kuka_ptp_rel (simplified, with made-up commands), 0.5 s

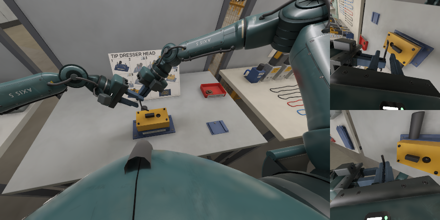R joints 110 23 -122 92 -28 40 22, 460 34 1069, -12 66 -74, 14 -73 -67, 4. L joints 83 49 -87 112 -73 47 -117, 434 41 1073, 6 -72 -69, -12 68 -72, 29. Torso joints 470. Base. Head -10 50. Camera 105 -13 1394, 63 -11 -77, -17 -99 0

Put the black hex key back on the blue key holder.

R: GRIP(0.0)
L: PTP_REL {A1 1.83, A2 5.66, A3 3.16, A4 1.67, A5 4.87, A6 5.10, A7 -3.00}
L: GRIP(29.8)
